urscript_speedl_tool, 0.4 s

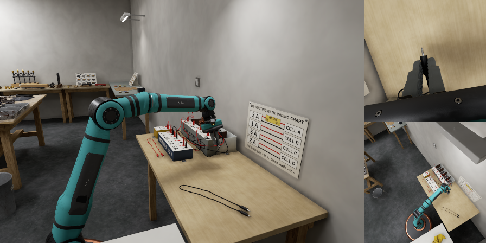R 200 465 1163, 29 94 -17, -92 23 -31, 11. Camera 619, 0 28 96, 100 -1 0

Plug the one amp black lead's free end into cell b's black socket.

speedl(in_tool([-0.177, -0.021, -0.239, 0.58, -0.01, 1.19]), a=5)
rq_move(255)
